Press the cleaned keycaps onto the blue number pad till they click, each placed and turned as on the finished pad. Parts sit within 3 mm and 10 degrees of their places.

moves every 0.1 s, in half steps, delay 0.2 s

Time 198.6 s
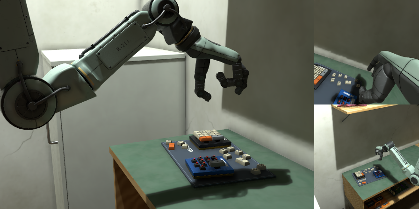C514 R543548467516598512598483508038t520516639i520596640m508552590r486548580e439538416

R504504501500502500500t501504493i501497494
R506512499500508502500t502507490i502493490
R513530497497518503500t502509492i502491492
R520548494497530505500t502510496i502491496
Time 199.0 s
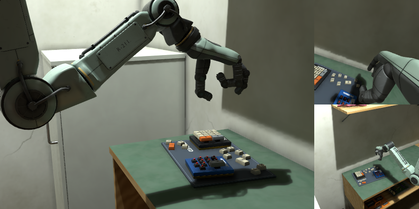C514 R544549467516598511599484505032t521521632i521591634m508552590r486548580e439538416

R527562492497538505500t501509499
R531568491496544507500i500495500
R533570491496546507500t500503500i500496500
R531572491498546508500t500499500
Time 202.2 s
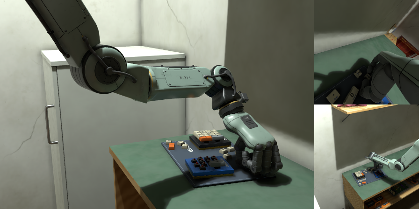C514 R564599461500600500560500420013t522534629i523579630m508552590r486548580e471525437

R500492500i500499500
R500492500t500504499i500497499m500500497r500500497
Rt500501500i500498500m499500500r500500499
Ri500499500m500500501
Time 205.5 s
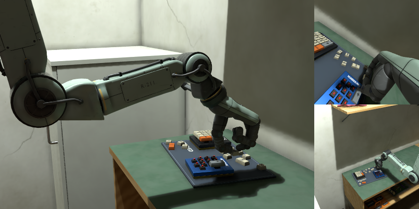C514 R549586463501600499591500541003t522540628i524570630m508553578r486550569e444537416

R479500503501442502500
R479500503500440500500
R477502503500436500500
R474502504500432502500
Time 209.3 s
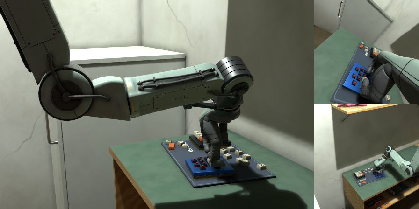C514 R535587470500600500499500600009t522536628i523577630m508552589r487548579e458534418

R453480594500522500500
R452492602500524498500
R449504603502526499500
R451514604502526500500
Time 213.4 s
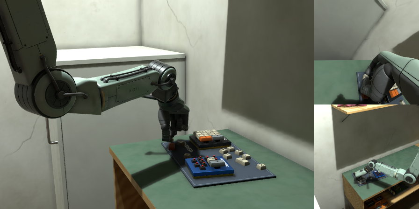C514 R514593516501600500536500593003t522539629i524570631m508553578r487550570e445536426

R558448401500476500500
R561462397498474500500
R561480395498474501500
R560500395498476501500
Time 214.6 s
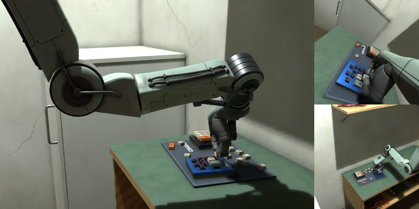C514 R541587466500600501495499600004t522539629i524570631m508553578r487551569e464532418

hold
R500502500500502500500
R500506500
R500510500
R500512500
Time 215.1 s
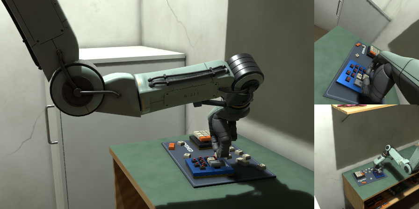C514 R542588466500600500496500600004t522539629i524570631m508553578r487551569e464532418

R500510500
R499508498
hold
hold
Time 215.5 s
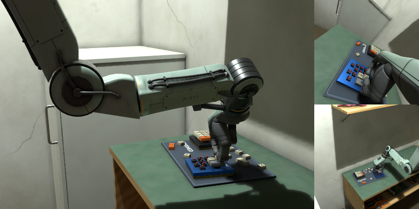C514 R542590466500600500496500600004t522539629i524570631m508553578r487551569e464532418

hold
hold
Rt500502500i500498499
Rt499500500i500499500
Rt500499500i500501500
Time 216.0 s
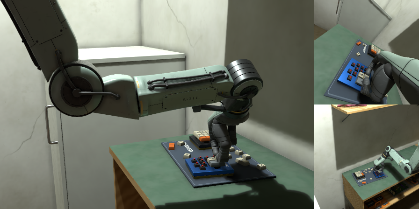C514 R541590466500600500496500600004t522539629i524570632m508553578r487551569e464532418

hold
Rt500498500i500502500
Rt500498500i500502500
Rt500496500i499503500
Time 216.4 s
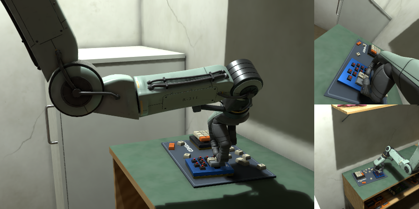C514 R541590466500600500496500600005t522538628i524571632m508553578r487551569e464532418

hold
Ri500502500
Rt501500500i500503499m500499504r500499504
Rt500501500
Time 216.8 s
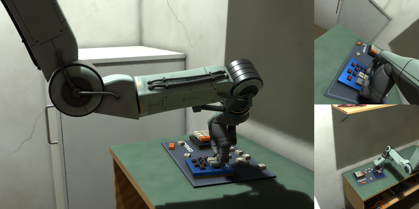C514 R541590466500600500496500600010t522535628i524574632m508553578r487551569e464532418

hold
R503492505500498500500
R505480514500494500500
R517472533500482500500t500501500i500499500m500500504r500499503
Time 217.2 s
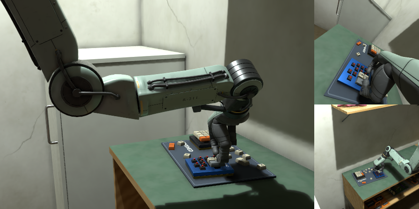C514 R542590466500600500495500600010t522536628i524576631m508552581r487550573e464532418

R531470561500464500500t500502500m500500506r500499505
R535482570500460502500m500500506r500499505
R530504558500468500500
R523520544500474500500m500500502r500500502
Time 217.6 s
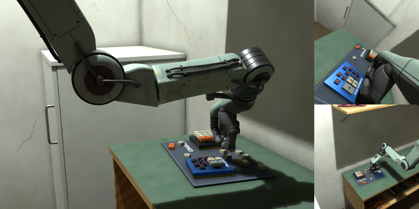C514 R548585479500600500471500596008t522537628i524575631m508552588r487548578e478525425

R520524539500476500500
R518526535500480498500
R513534526500486498500
R507530516502492500500
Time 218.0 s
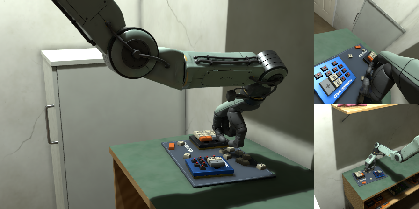C514 R552590486500600500456500590007t522538628i524575631m508552589r487548579e492514433

hold
R500500500500500498500
hold
hold
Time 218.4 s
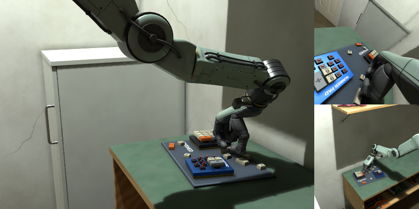C514 R553594488500600500453500588007t522538628i524575631m508552589r487548579e496510435

R496508501
R492514500
R492516500
R496514501
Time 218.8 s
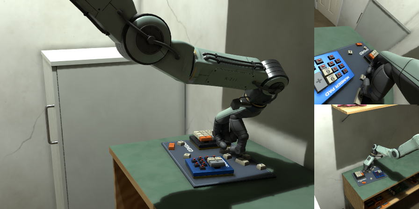C514 R552595488500600500453500588007t522538628i524575631m508552589r487548579e495511435

R498508500
R500506500
hold
hold
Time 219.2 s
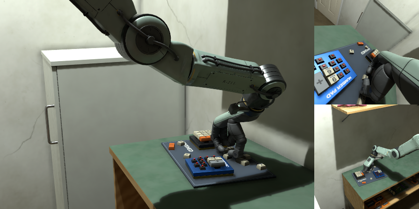C514 R551598488500600500453500588007t522538628i524575631m508552589r487548579e495510435

hold
Rt500502500i500496500
Rt500504500i500495500
Ri500495500
Rt500503500i500495500
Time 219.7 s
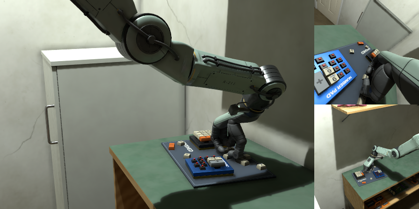C514 R551598489500600500453500588005t522539628i524573631m508552589r487548579e495510435

Rt500498500i500499499
Rt501501499i501497498m500500499r500500499
Rt501502498i501497498m500500496r500500496
Rt501504499i501496499
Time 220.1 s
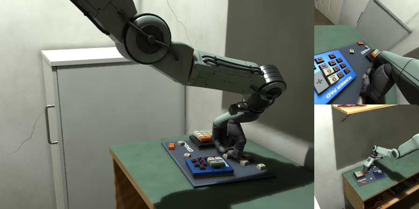C514 R551597489500600500453500588003t522540629i524570631m508552589r487548579e495510435

Rm500500496r500500496
Rm500500496r500500497
Rt500504498m500500496r500500497
Rm500500496r500501497
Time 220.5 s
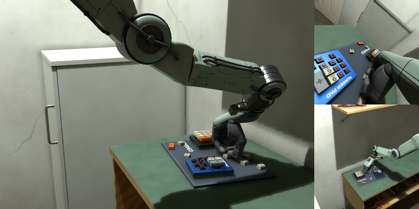C514 R551597489500600500453500588002t522540629i525570631m508552583r487549574e495510435

hold
R499496498500502500500m500501497r500501498
R499488498500508500500
R495480495500516500500r500501498
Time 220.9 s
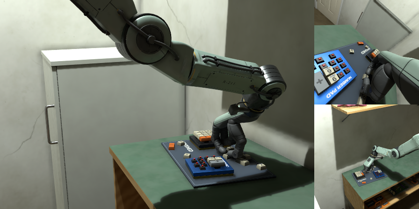C514 R551597488500600500453500588002t522540629i525570631m508552579r487549571e495511435

R492474490500526500500
R491476488500532500500
R489476487500536500500
R487478487500544500500
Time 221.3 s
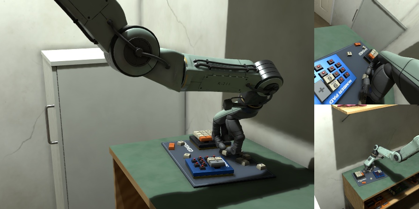C514 R550593487500600500467500594003t522540629i525570631m508553578r487551569e484520430

R487480485500550500500
R486482480500556500500
R483490477500564500500
R481498477502570500500
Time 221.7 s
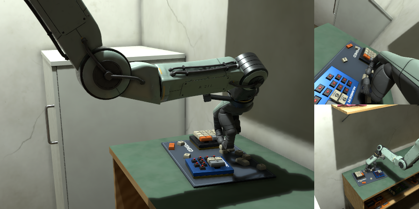C514 R547587483500600499507501600003t522540629i525570631m508553578r487551569e469529424

R481500477502570500500
R483502477500566500500
R482502479498562500500
R484500482499560498500
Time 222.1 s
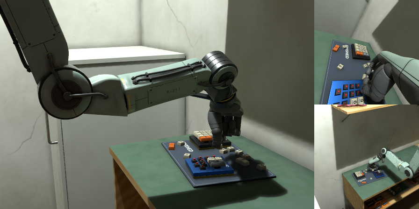C514 R543587478499600500551500586003t522540629i525570631m508553578r487551569e451536419

R486500482500558498500
R486502482500556500500
R486502482500556500500
R486500482498554500500
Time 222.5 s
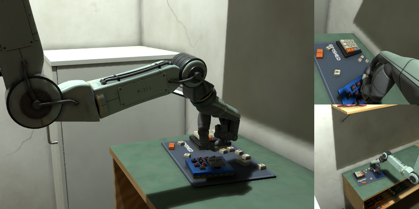C514 R540587474500600501584500554003t522540629i525570631m508553578r487551569e439538416

R484500482498554500500
R487500485500550500500
R492502490500534500500
R495502495500516502500
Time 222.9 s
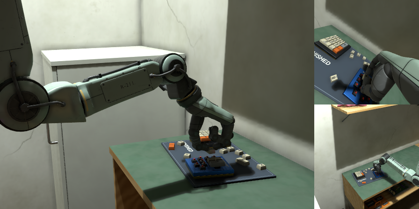C514 R536587470500600501599499511003t522540629i525570631m508553578r487551569e435538414

hold
hold
R500504498498500500500
R501508496498502500500
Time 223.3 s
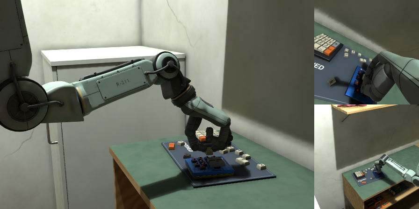C514 R536587469500600501600500503003t522540629i525570631m508553578r487551569e435538415

R500512498
R502514500
R502512499
R500508498
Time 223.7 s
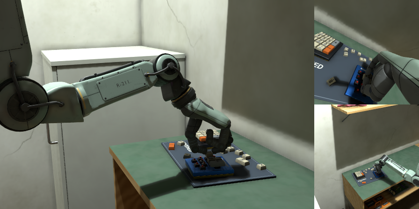C514 R536589468500600500600500502003t522540629i525570631m508553578r487551569e435538415

hold
hold
Rt501503499
Rt500501500i500499500
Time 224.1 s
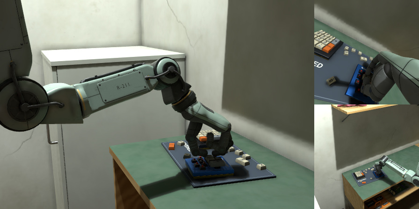C514 R536591468500600500600500502002t522540629i525570631m508553578r487551569e435538415

Rt500499500i500501500
hold
Rt500498500i500502500
Rt500496500i499506500m500499505r500499504
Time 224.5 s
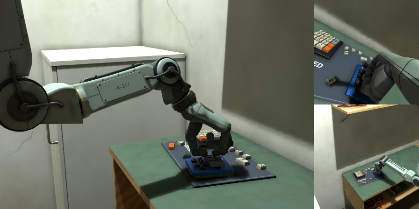C514 R536591468500600500600500502003t522539629i525570631m508553578r487551569e435538415

Rt500497500m500500507r500499506
Rt500499500m500499508r500499507
Rm500500506r500499506
Rm500500504r500499504
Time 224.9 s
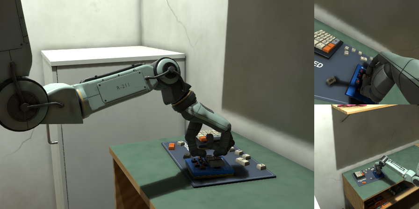C514 R536591468500600500600500502009t522536629i524576631m508552585r487549575e435538415

R502498500
R506486499500498500500m500500502r500500501
R519472498500494500500r500500501
R546460498496484499500
